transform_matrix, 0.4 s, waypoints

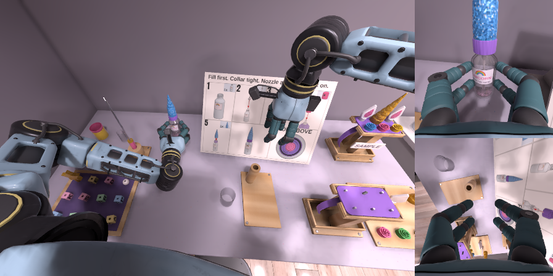R 447 -68 223, 0 0 -100, 100 6 0, 36, tips 18 -26 131, 19 26 131, -19 25 131, -19 -26 131. L 493 266 84, 93 35 -14, 35 -94 1, 35, tips 19 26 130, 19 -25 130, -19 -25 130, -19 26 130. Base. Head 17 52. Camera 125 23 558, 59 18 -79, 29 -96 0
right matrix: -0.056 0.998 0.001 0.447 0.998 0.056 0.001 -0.068 0.001 0.001 -1.000 0.223; gripper: 0.036; thumb: 0.018 -0.026 0.131; index: 0.019 0.026 0.131; middle: -0.019 0.025 0.131; ring: -0.019 -0.026 0.131
left matrix: 0.126 0.352 0.927 0.493 0.059 -0.936 0.347 0.266 0.990 0.011 -0.139 0.084; gripper: 0.035; thumb: 0.019 0.026 0.130; index: 0.019 -0.025 0.130; middle: -0.019 -0.025 0.130; ring: -0.019 0.026 0.130
base: 0.000 0.000 0.000
head: 0.295 0.905

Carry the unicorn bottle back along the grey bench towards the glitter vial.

right matrix: -0.055 0.998 -0.001 0.447 0.998 0.055 -0.003 -0.069 -0.003 -0.001 -1.000 0.223; gripper: 0.035
left matrix: 0.112 0.662 0.741 0.552 0.096 -0.749 0.655 0.357 0.989 -0.003 -0.147 0.063; gripper: 0.020; thumb: 0.019 0.008 0.124; index: 0.019 0.002 0.119; middle: -0.019 0.004 0.118; ring: -0.019 -0.004 0.118
